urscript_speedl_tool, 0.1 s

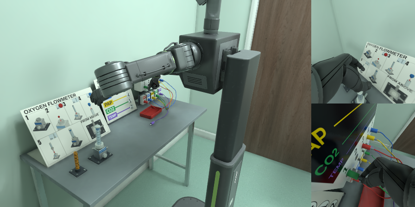R -43 577 1595, -60 80 -3, 53 42 74, 0, tips 6 40 102, 14 41 105, 6 37 53, -8 34 49, -18 34 44. L -266 423 1002, -30 77 57, 88 0 47, 21, tips 13 -16 104, 13 -63 106, 5 -36 62, -8 -34 55, -18 -33 50. Base. Camera 736, 1 40 92, 100 -1 0

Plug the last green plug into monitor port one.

speedl(in_tool([0.021, -0.001, 0.002, 0.00, 0.00, 0.00]), a=5) # right
rq_move(255) # right
set_thumb([0.000, 0.000, 0.000]) # right
set_index([0.000, 0.000, 0.000]) # right
set_middle([0.000, 0.000, 0.000]) # right
set_ring([0.000, 0.000, 0.000]) # right
set_little([0.000, 0.000, 0.000]) # right
speedl(in_tool([-0.003, 0.005, -0.007, 0.00, 0.00, 0.00]), a=5) # left
rq_move(188) # left
set_thumb([0.000, 0.000, 0.000]) # left
set_index([0.000, 0.000, 0.000]) # left
set_middle([0.000, 0.000, 0.000]) # left
set_ring([0.000, 0.000, 0.000]) # left
set_little([0.000, 0.000, 0.000]) # left
set_base([0.000, 0.000, 0.00])
